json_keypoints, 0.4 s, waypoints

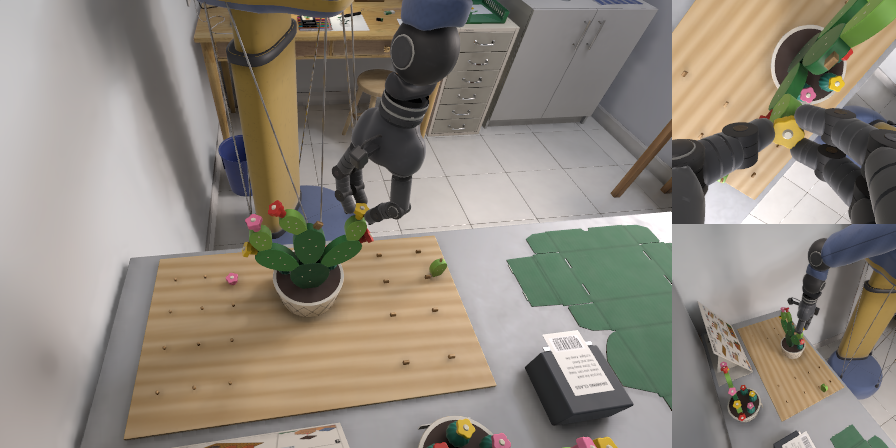R 355 -694 299, -16 -4 -99, -87 48 12, 13, tips 0 -18 176, 15 18 177, -15 16 178. Base. Camera 411 -1126 740, -15 65 -75, 96 28 4
{"arm": {"points": [373.7, -689.2, 417.4, 369.4, -701.4, 297.0, 340.8, -685.7, 300.9], "thumb": [0.0, -18.3, 176.0], "index": [15.2, 17.6, 177.4], "middle": [-15.2, 16.5, 178.1]}, "base": [0.0, 0.0, 0.000]}

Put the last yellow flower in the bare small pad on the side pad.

{"arm": {"points": [372.7, -690.8, 412.3, 362.9, -699.8, 292.6, 345.4, -690.3, 295.0], "thumb": [0.0, 0.8, 167.7], "index": [15.2, 3.0, 171.3], "middle": [-15.2, 0.9, 171.5]}, "base": [0.0, 0.1, 0.000]}
